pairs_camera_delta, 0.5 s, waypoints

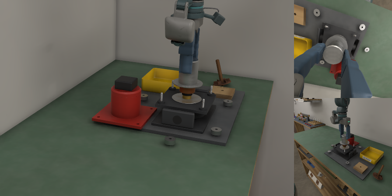R 100 -77 1142, -4 93 36, -32 33 -89, 49. Camera 488, 4 -93 -36

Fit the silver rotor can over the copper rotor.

position x=-1 y=+35 z=+13 rotation rx=+0.1 ry=+0.0 rz=+0.1 grip=-10
